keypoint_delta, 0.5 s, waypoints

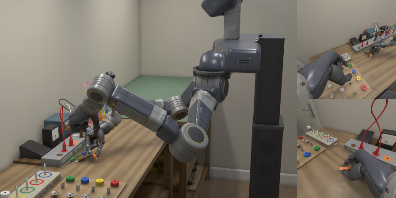R -223 646 1716, 4 79 -61, -100 0 -7, 0, tips 15 37 124, 22 57 126, 7 45 63, -10 42 56, -22 42 51. L -196 449 1415, 20 87 46, 92 0 -40, 14, tips 14 -26 124, 15 -67 125, 7 -43 74, -10 -40 66, -21 -39 60. Base. Camera 681, 0 24 97, 100 0 0

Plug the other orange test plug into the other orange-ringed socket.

R495419500515542593518542580t504514495i497486494m500500499r500501499l500500500 L500500500496500502504500498t500500500i500500500m500500500r500500500l500500500 B500500500
